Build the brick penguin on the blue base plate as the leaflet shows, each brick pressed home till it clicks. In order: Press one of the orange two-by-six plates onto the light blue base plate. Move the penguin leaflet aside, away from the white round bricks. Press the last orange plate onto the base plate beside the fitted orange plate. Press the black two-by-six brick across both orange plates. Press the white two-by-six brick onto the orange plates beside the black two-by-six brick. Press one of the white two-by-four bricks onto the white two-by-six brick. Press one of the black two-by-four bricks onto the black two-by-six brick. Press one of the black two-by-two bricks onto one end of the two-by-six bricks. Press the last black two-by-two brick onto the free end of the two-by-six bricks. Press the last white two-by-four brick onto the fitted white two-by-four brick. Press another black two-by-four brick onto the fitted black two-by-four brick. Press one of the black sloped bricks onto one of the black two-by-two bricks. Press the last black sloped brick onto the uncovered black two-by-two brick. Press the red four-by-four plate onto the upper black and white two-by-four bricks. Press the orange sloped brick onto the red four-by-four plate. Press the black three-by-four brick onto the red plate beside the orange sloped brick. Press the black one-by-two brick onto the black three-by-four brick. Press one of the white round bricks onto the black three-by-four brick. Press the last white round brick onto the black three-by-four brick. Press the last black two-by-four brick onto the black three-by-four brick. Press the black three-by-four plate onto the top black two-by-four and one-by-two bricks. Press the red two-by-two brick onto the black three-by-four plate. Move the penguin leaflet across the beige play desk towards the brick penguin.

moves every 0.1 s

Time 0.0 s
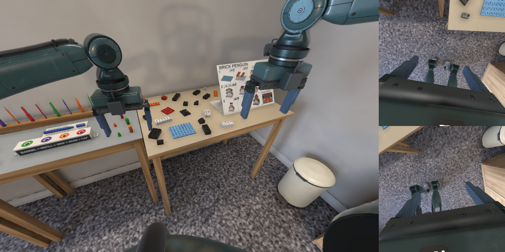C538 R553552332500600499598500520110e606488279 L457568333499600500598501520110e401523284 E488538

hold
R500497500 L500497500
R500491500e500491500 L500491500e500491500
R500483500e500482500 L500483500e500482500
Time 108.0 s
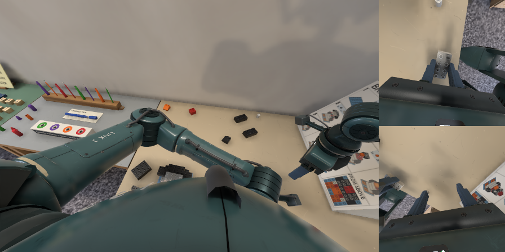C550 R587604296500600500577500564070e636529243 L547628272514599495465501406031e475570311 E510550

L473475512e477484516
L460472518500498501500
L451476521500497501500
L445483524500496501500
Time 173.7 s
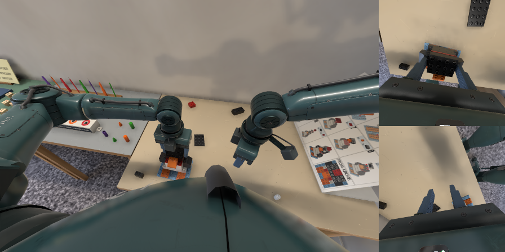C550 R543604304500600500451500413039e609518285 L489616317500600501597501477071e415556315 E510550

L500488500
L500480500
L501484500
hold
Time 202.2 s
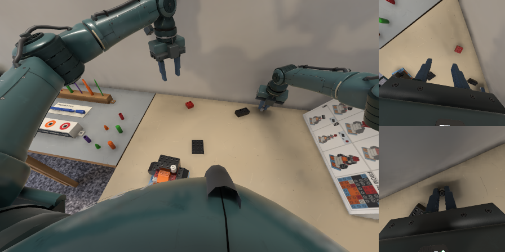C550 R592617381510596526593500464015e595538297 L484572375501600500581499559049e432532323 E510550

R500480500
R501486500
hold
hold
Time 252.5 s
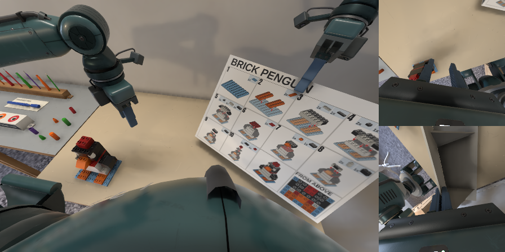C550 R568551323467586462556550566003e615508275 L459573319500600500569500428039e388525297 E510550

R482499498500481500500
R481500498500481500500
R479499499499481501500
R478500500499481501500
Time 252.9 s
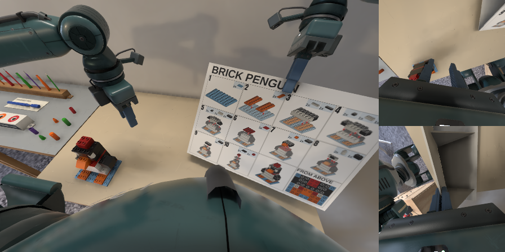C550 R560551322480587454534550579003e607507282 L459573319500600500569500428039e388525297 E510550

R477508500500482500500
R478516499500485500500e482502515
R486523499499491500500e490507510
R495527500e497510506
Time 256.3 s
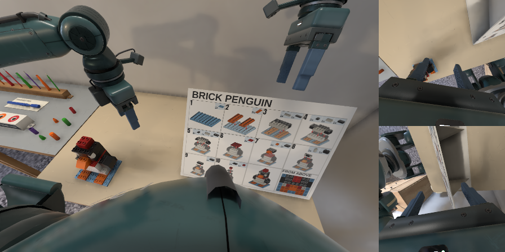C550 R563547323490593465524537590096e606504281 L459573319500600500569500428066e388525297 E510550

R559498506524512493500e539495455 L500500500500500500540
R560499506524511491500e536501454 L500500500500500500539
R554499505520509492500e529506462
R545499504513506495500e519506474
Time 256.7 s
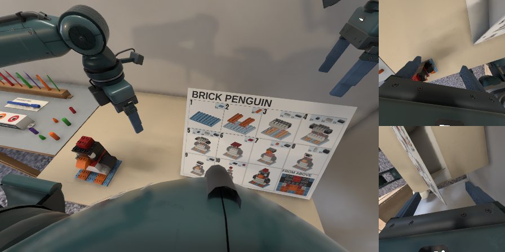C550 R587546326498600497540504592110e621504263 L459573319500600500569500428102e388525297 E510550

R529499502506504497500
R513500501
hold
hold
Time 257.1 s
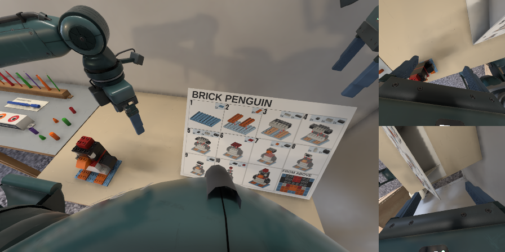C550 R593546326500600500542500591110e624505259 L459573319500600500569500428110e388525297 E510550

hold
hold
hold
hold
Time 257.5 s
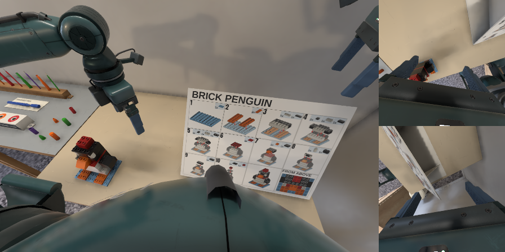C550 R592546326500600500542500591110e624505259 L459573319500600500569500428110e388525297 E510550

hold
hold
hold
hold
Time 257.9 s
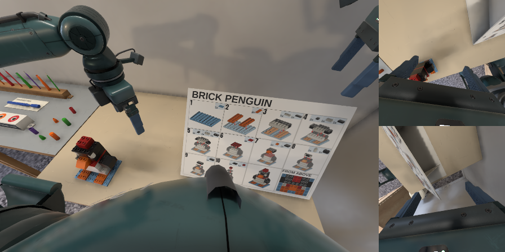C550 R592546326500600500542500591110e624505259 L459573319500600500569500428110e388525297 E510550

done
